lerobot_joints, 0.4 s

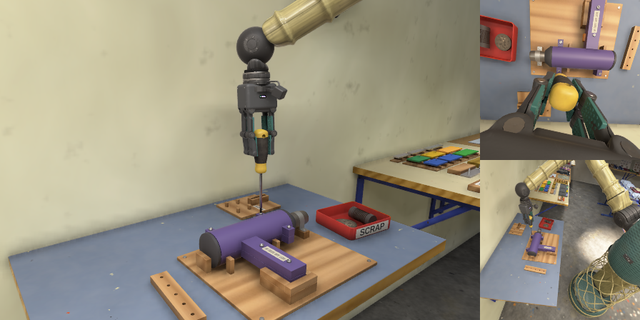R joints 153 54 2 102 -54 -63 -128, 636 -563 222, -9 7 -99, 67 75 -1, 31. Torso joints 711. Base. Camera 344 240 411, 38 -89 -25, -92 -39 1
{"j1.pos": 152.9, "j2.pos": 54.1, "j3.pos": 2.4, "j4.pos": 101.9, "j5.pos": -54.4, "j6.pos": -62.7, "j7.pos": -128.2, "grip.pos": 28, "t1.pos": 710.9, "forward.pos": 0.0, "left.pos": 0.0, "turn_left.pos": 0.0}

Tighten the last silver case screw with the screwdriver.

{"j1.pos": 158.0, "j2.pos": 47.2, "j3.pos": -9.6, "j4.pos": 106.3, "j5.pos": -44.8, "j6.pos": -48.2, "j7.pos": -80.0, "grip.pos": 20, "t1.pos": 709.4, "forward.pos": 0.0, "left.pos": 0.0, "turn_left.pos": 0.0}
